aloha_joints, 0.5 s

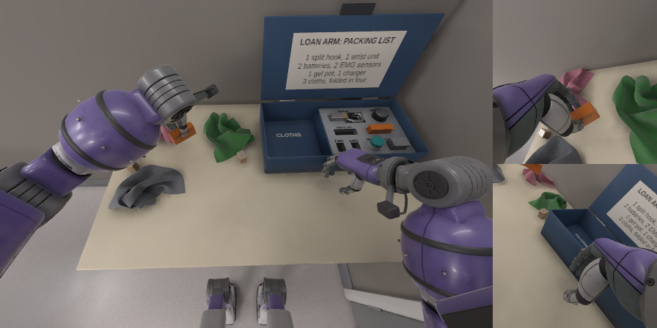R joints 11 22 15 138 40 -87 -14, 359 -236 843, 1 0 -100, 90 43 0, 38, tips 15 20 125, 24 74 125, 6 73 126, -10 40 66. L joints 69 37 -52 116 18 -111 87, 501 184 880, 0 0 -100, -77 -64 0, 17, tips 15 -32 124, 24 -64 126, 6 -64 125, -10 -42 56. Torso joints 421. Base. Head 0 60. Camera 157 0 1285, 50 0 -87, 0 -100 0
[1.199, 0.644, -0.910, 2.032, 0.320, -1.940, 1.527, 0.18, 0.015, -0.032, 0.124, 0.024, -0.064, 0.126, 0.006, -0.064, 0.125, -0.010, -0.042, 0.056, 0.194, 0.383, 0.256, 2.413, 0.696, -1.525, -0.248, 0.40, 0.015, 0.020, 0.125, 0.024, 0.074, 0.125, 0.006, 0.073, 0.126, -0.010, 0.040, 0.066, 0.421, 0.000, 0.000, 0.000, -0.001, 1.049]

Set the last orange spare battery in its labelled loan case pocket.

[1.328, 0.455, -1.001, 1.949, 0.325, -1.961, 1.454, 0.02, 0.017, -0.048, 0.119, 0.023, -0.055, 0.123, 0.005, -0.056, 0.122, -0.010, -0.043, 0.056, 0.194, 0.383, 0.258, 2.414, 0.698, -1.526, -0.248, 0.40, 0.015, 0.020, 0.125, 0.024, 0.074, 0.125, 0.006, 0.073, 0.126, -0.010, 0.041, 0.065, 0.420, 0.000, 0.000, 0.000, -0.001, 1.049]
